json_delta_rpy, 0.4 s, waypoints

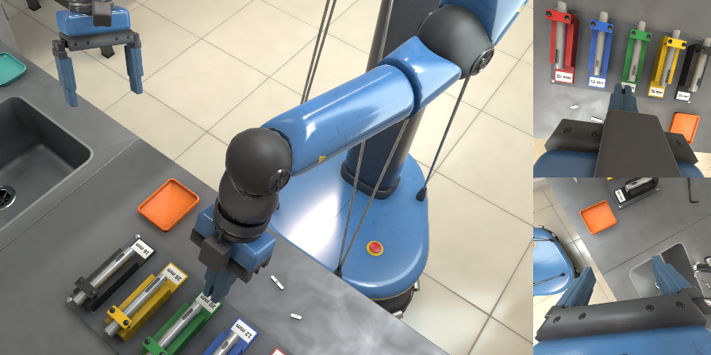R 513 -241 160, 35 29 -89, 92 -31 26, 94. L 626 90 80, 38 -3 -92, 0 -100 3, 4. Camera 808 311 738, -46 -35 -82, -62 78 1

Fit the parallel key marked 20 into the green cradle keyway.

{"right": {"position": {"x": 0.7, "y": -0.1, "z": -0.4}}, "left": {"position": {"x": 43.6, "y": -20.0, "z": -1.9}, "rotation": {"roll": 1.5, "pitch": -4.5, "yaw": 0.0}, "grip": 0.00}}
